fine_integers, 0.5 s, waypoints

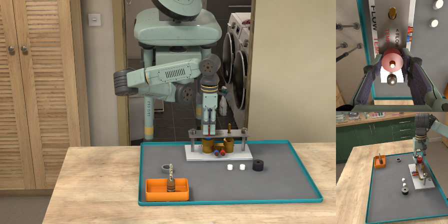R 623 94 117, 1 0 -100, 100 0 1, 37. Base. Camera 2307 -104 879, -92 2 -38, 3 100 0
62313,9384,11688,22172,22216,113,3711,0,0,0

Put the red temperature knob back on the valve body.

62306,9386,11884,22180,22226,98,5832,4,-6,-1
